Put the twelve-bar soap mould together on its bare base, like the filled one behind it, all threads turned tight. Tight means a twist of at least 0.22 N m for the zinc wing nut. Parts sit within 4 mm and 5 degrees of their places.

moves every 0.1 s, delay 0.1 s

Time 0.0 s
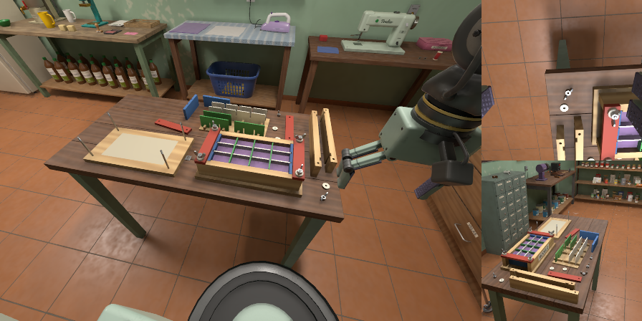C548 R564572301500600500403500526120e587546221

hold
B503502500
B511507502
B522515504
B533523505
B543529506
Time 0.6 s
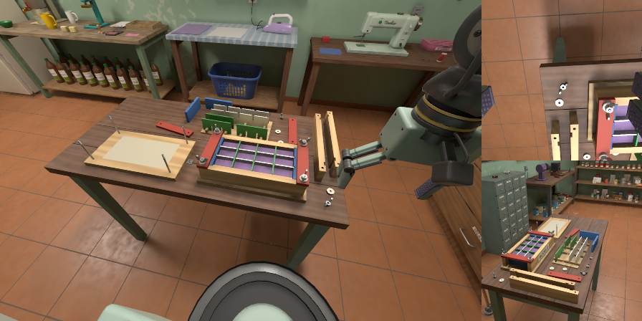C548 R564572301500600500403500526120e588546219

B549533507
B552535508
B553536508
B551534508
B548532508
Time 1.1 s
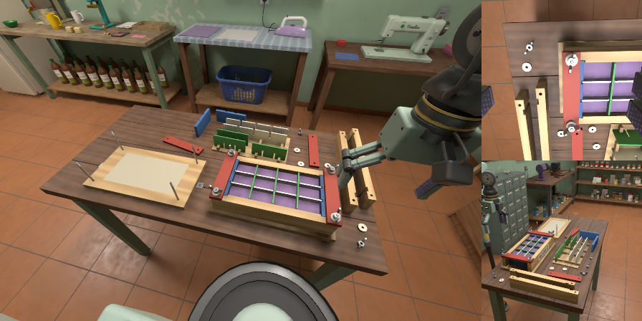C548 R564572301500600500403500526120e588546217

B541527507
B532522505
B522515503
B511508501
hold
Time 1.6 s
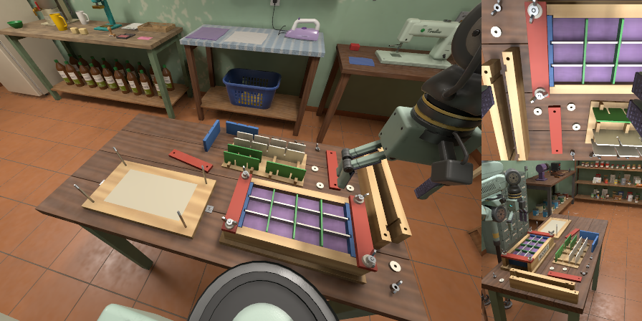C548 R564572300500600499403500526120e588546220

hold
hold
hold
hold
hold
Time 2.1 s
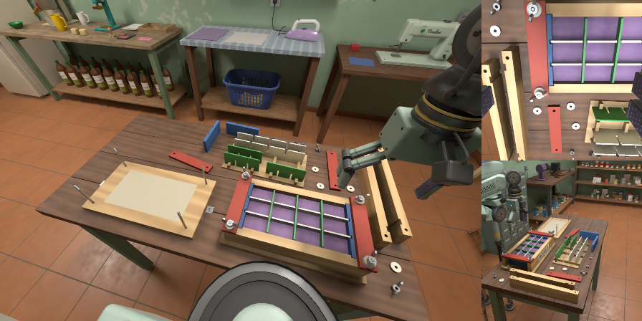C548 R564572300500600500403500526120e587546221

R505504503500508500496e491485493
R511508508500518500490e487477490
R517511511500527500500e491483496
R520514514500533500483e498494503
R522516515500536500500e503501507
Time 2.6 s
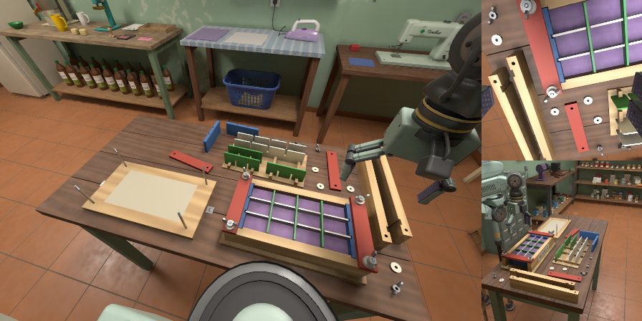C548 R569576304500600499415500552120e584540219

R522515515501536500476e507507510
R522515515501536499500e505504509
R522516516501536499475e503501509
R522515516500536499500e506506512
R522515515500536500485e507507512
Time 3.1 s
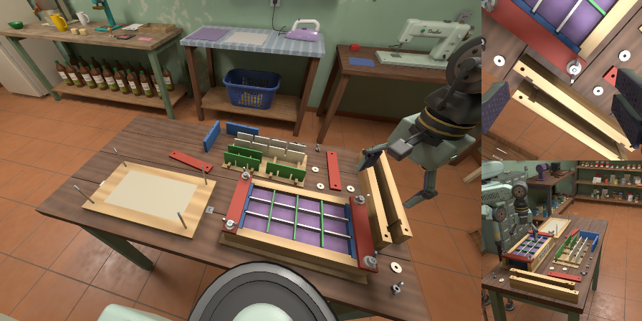C548 R581584312500600500465500594093e586541223

R522516515500536500500
R521515515501535499491
R522514516501536499500
R522514515501536500490e503502513
R523514515500537500500e504504515
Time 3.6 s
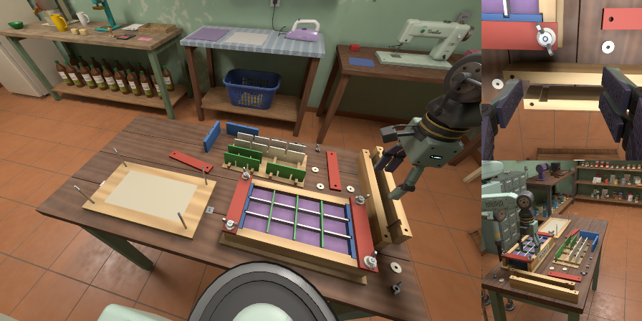C548 R593592321500600500530500595074e588542230

R522514516500537499490e504504515
R521513516501536499500e507512515
R522514515501537500489e508515516
R522514515500537500500
R522512515500536499490
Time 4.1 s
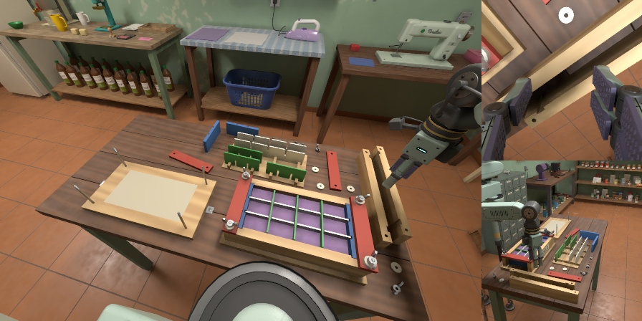C548 R604599329499600500583501555056e591546239

R521509515500535499500
R522508515501536500490
R522508516501536500500
R521510515500534499494
R515516511500525499500
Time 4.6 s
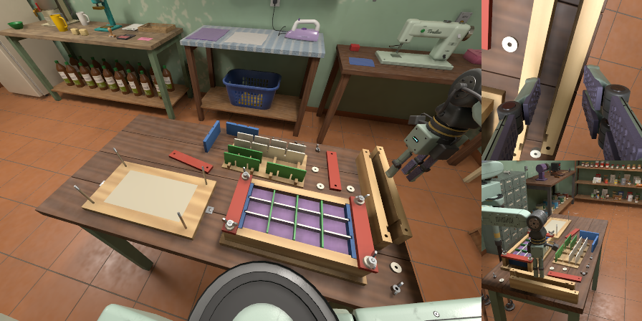C548 R616604337499600500600501494041e591547249

R509521506500515499500
R503514502501506500500
R501505501
R500500500
hold
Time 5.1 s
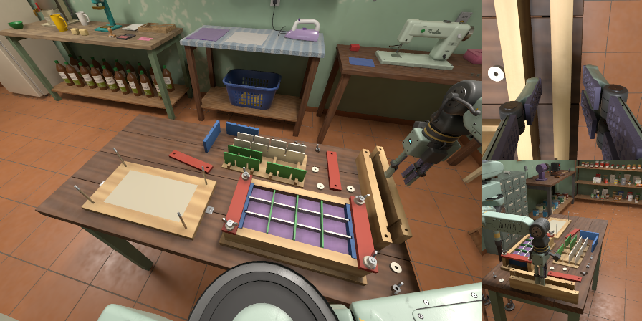C548 R619611339500600500597500474040e592550253

R500501499
R500508499499500500500
R499516499
R499522500
R500523500
R501519500500500499500
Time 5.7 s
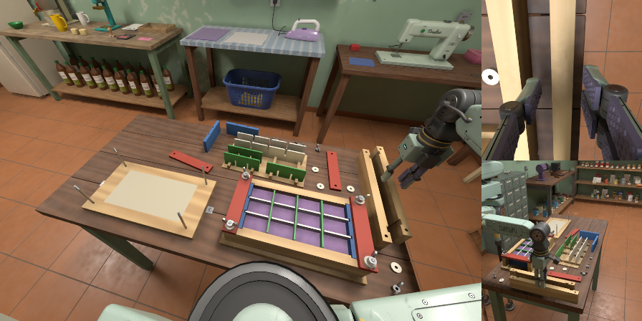C548 R619617339500600499597500474040e593552253

R500514500
R500507500500500500500
hold
hold
R499500500500500500472
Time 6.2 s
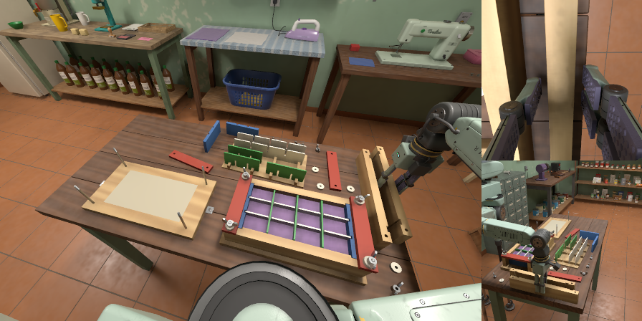C548 R619623339500600499597500474040e594555253

hold
hold
hold
hold
hold
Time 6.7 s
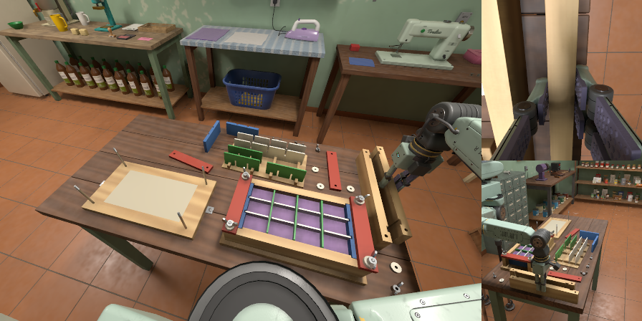C548 R619623339500600499597500474022e594555253

hold
hold
hold
hold
R500486500
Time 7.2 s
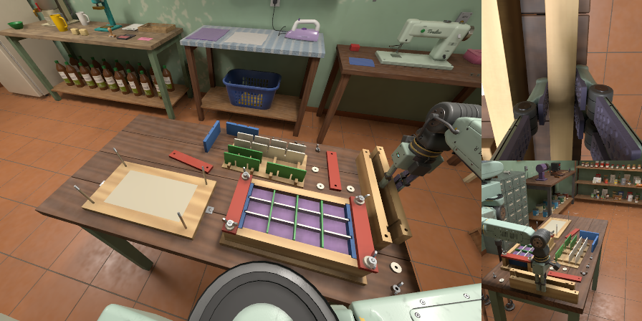C548 R619623339500600499597500474021e594555253

R500471500
R500455500
R497447499500498500500
R489445499500493500500
R480448498500486500500
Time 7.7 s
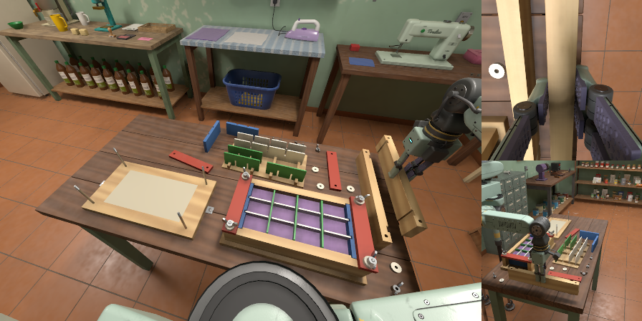C548 R618607339500600499597500475021e591547253

R467458497500477500500
R457470495499470500500
R451483494499466500500
R449492494500465501500
R448498494500464501500
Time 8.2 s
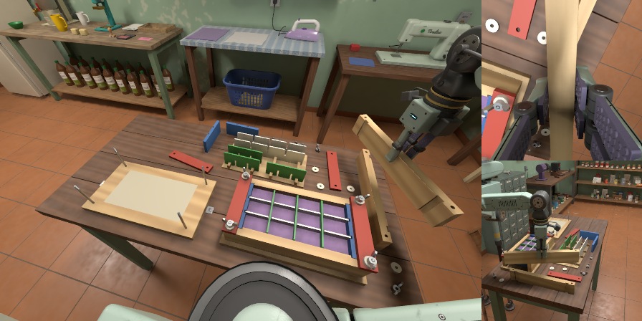C548 R600587337501600499598499519021e588538248

R447500494500463501500
R449501494499464501500
R448500494499464501500
R448500495500465501500
R448500495500464501500
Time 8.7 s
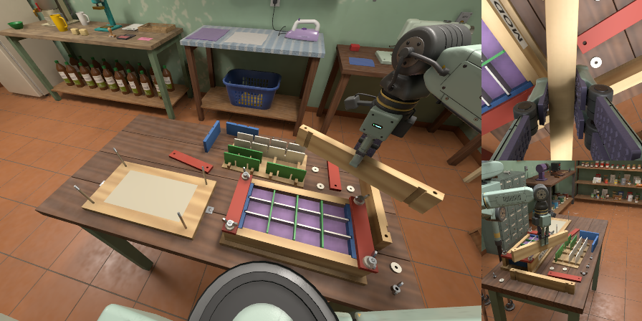C548 R573587333501600499566500575021e589540246

R447500494500463501500
R447500494500464501500
R448500494500465501500
R449500495499465500500
R448500495499464500500
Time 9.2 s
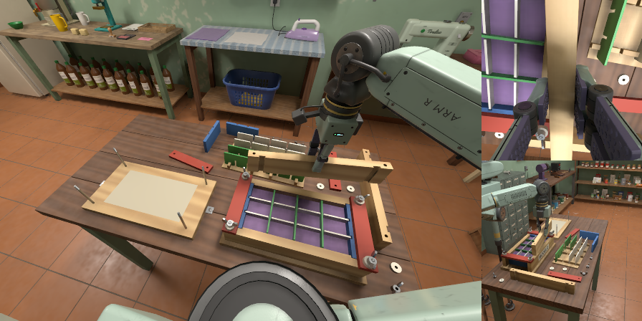C548 R546587330501600500506500600021e590543253

R448500495500464501500e496503533
R448500494500464501500e493501535
R448500494500464501500
R448500494500464500500
R449499495500465500500
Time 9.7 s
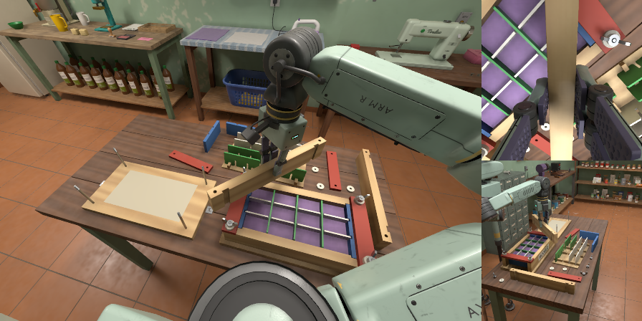C548 R518587327501600500442500582021e587544272

R448499494499465501500
R447499494499464501500
R448500494500464501500
R449500495500465501500e467498544
R448499495500464501500
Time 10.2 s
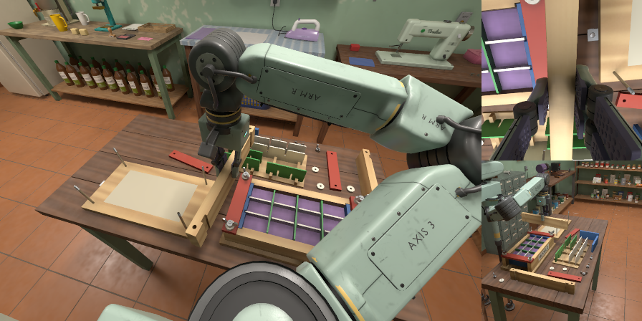C548 R491587323501600500404501529021e575545297

R448499494500464500500
R449500494500465500500
R448500494500464500500
R447500494500464501500
R448500494500464501500
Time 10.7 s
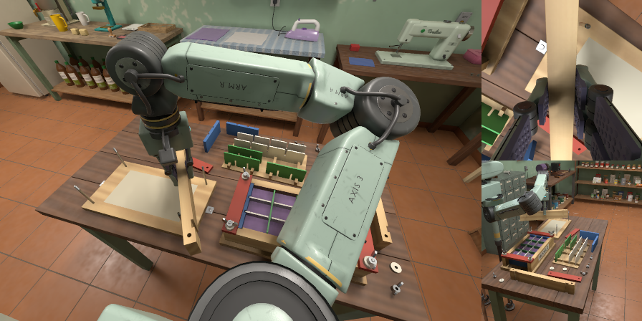C548 R464587320501600500407501464021e551545319

R449501495500465501500
R449502495501465500500
R449505494501465501500
R451507494500466501500
R461511496500473501500
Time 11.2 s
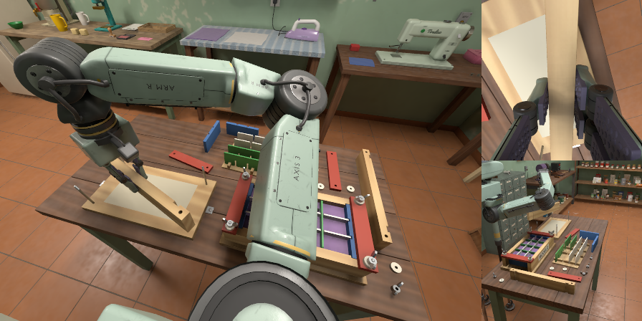C548 R436589317501600500448501415021e522549331

R475513498500482500500
R488509499500491501500
hold
hold
hold
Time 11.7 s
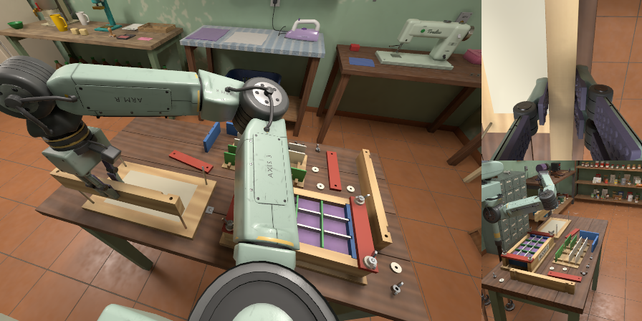C548 R424594315500600500475500403021e510553334

hold
hold
R500499500501500500500
R500501500
R500503500
R500504500
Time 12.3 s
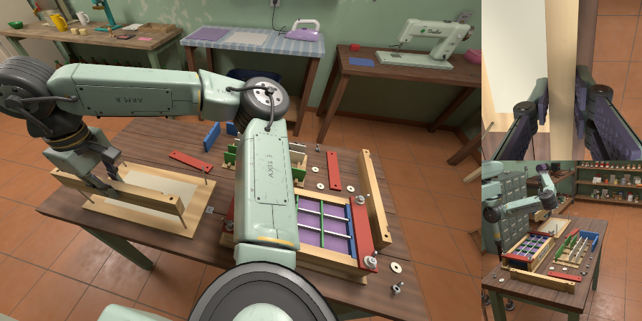C548 R424594315500600501475501403021e510553334

R500504500
R500505500
R500505501
hold
R501500500
